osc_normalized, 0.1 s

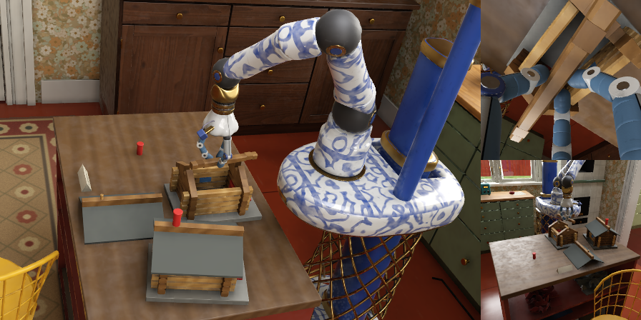R 379 -87 183, -3 5 -100, 18 -98 -6, 19, tips 0 -21 146, 12 9 145, -13 9 145. Base. Camera 878 1086 1077, -36 -74 -57, -93 32 17

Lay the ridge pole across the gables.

[0.019, -0.055, -0.034, 0.003, 0.013, -0.077, 0.94, 0.000, 0.000, 0.000, 0.000, 0.000, 0.000, 0.000, 0.000, 0.000, 0.000, 0.000, 0.000]
